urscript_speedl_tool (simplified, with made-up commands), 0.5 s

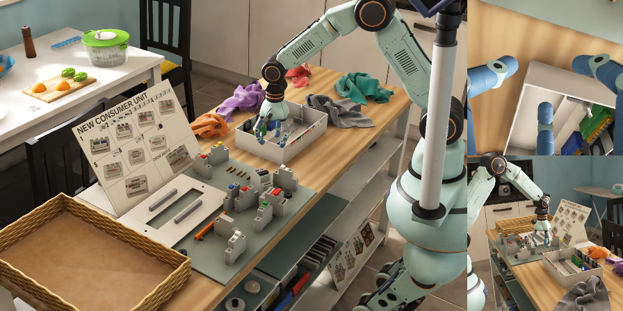R 131 954 1580, 1 100 -1, -65 2 76, 60, tips 0 -38 147, 33 19 147, -32 19 147. Base. Camera 1074, 0 54 84, 100 0 0

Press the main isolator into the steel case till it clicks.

speedl(in_tool([0.184, -0.208, 0.004, -0.10, -0.15, 0.25]), a=5)
rq_move(148)
set_thumb([0.000, 0.000, 0.000])
set_index([0.000, 0.000, 0.000])
set_middle([0.000, 0.000, 0.000])
set_base([0.000, 0.000, 0.000])
